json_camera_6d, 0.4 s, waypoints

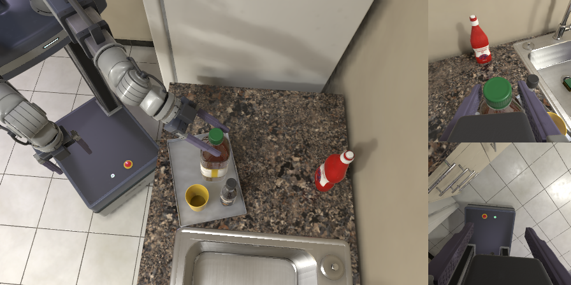R -385 49 874, 0 40 92, -76 59 -26, 80. L 14 -5 786, 78 47 42, -32 87 -37, 55. Camera 1882, 0 -40 -92
{"right": {"position": [-0.385, 0.049, 0.874], "rotation": [0.647, 0.701, -0.300, -0.763, 0.593, -0.259], "gripper": 0.080}, "left": {"position": [0.014, -0.005, 0.786], "rotation": [0.539, -0.155, -0.828, -0.325, 0.869, -0.374], "gripper": 0.055}}

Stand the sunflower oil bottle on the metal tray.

{"right": {"position": [-0.385, 0.048, 0.874], "rotation": [0.647, 0.701, -0.300, -0.763, 0.593, -0.259], "gripper": 0.080}, "left": {"position": [0.013, -0.005, 0.786], "rotation": [0.538, -0.156, -0.829, -0.323, 0.870, -0.373], "gripper": 0.062}}
